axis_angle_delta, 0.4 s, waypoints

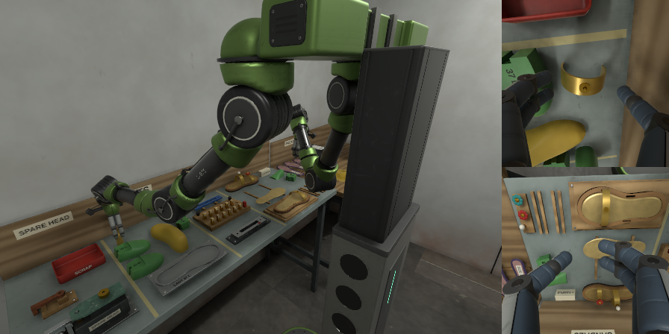R 429 -476 1072, 0 0 -100, -7 100 0, 32, tips 0 -25 145, 12 24 147, -12 24 147. L 752 367 891, 6 -1 -100, 98 -19 7, 78, tips 0 48 146, 12 -47 147, -12 -47 147. Base. Camera -261 584 1504, 66 -66 -37, -71 -70 -2

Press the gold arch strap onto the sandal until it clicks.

right position: 0.0 0.0 0.0; thumb: 0.0 0.0 0.0; index: 0.0 0.0 0.0; middle: 0.0 0.0 0.0
left position: 0.3 0.0 -4.0; rotation: 0.04 0.99 0.12 0.5; gripper: 7.8; thumb: 0.0 0.0 0.0; index: 0.0 0.0 0.0; middle: 0.0 0.0 0.0
